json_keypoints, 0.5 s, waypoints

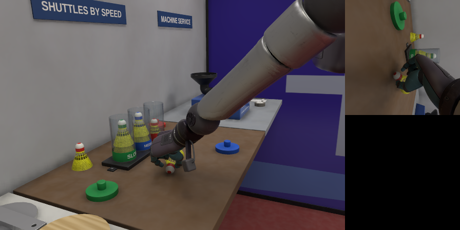R 519 105 829, 10 -61 -79, 99 16 0, 19, tips 15 23 125, 15 71 125, 6 44 74, -10 40 66, -21 39 59. Base. Camera 229 798 1172, 35 -90 -25, -93 -36 -4
{"arm": {"points": [507.0, 177.6, 923.9, 499.6, 101.5, 829.4, 537.8, 107.8, 829.3], "thumb": [14.9, 23.5, 124.5], "index": [14.9, 70.7, 125.3], "middle": [6.4, 43.7, 73.9], "ring": [-9.7, 40.0, 66.0], "little": [-21.0, 39.0, 59.2]}, "base": [0.0, 0.0, 0.000]}

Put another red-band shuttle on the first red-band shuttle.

{"arm": {"points": [507.3, 175.5, 913.1, 509.3, 101.2, 818.3, 529.1, 104.4, 818.3], "thumb": [15.8, 30.9, 123.7], "index": [15.8, 63.9, 124.5], "middle": [6.4, 43.8, 74.0], "ring": [-9.8, 40.0, 66.1], "little": [-21.4, 38.8, 58.6]}, "base": [-0.2, 0.2, 0.001]}
